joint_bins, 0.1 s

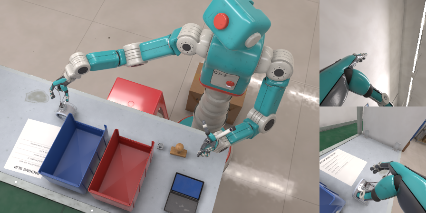R joints 19 52 37 64 31 -66 58, 316 -545 143, 59 14 -79, 2 -99 -15, 48, tips 10 2 82, 16 59 83, 4 60 83, -7 26 44, -14 26 39. L joints 28 9 -38 97 26 36 103, 354 -18 319, -10 -62 78, -91 -25 -32, 63, tips 10 25 70, 14 -89 70, 3 -88 71, -8 -88 68, -20 -83 55. Torso joints 327. Camera 759 -38 1228, -44 -13 -89, -33 94 3

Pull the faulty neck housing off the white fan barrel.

127 126 129 125 128 132 126 190 128 128 128 128 126 128 128 126 128 128 128 128 128 128 128 128 128 128 128 128 128 128 255 128 128 128 128 128 128 128 128 128 128 128 128 128 128 128 128
